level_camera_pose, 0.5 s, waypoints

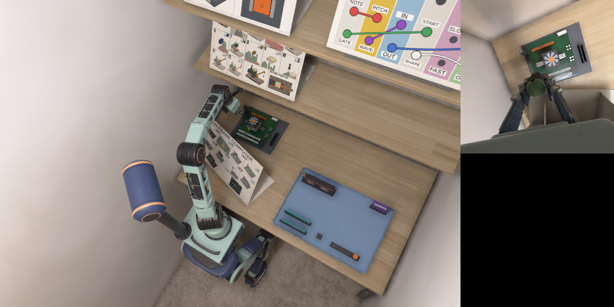R -279 1596 979, 9 97 20, 79 5 -60, 32. Base. Camera 1800, -18 89 42, 98 19 0
R430899495509597520579505440032 B500500500

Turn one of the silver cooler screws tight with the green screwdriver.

R431899494509597520589483542024
